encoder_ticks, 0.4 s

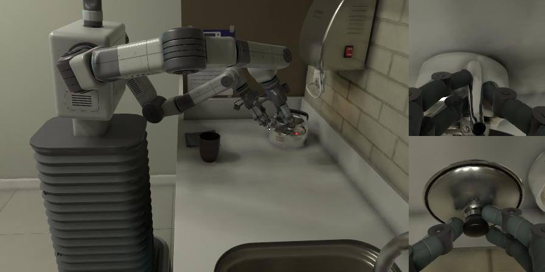R joints 113 31 -115 79 -95 57 142, 700 -145 162, 50 0 -87, 0 100 0, 18, tips 0 -20 146, 12 13 147, -12 16 146. L joints 29 -3 -21 98 7 -82 -90, 675 96 67, 58 -26 -77, 40 91 0, 2, tips 0 12 145, 12 -13 147, -12 -2 145. Torso joints 291. Camera 336 -1253 620, 5 91 -42, 100 -6 0
3332,2403,737,2946,964,2702,3659,18,0,-20,146,12,13,147,-12,16,146,2374,2013,1811,3169,2124,1115,1023,2,0,12,145,12,-13,147,-12,-2,145,291

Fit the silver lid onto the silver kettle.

3309,2235,755,2792,1004,2725,3666,3,0,-13,143,12,7,145,-12,11,144,2375,2013,1811,3170,2123,1114,1023,0,0,4,142,12,-3,143,-12,-1,144,290
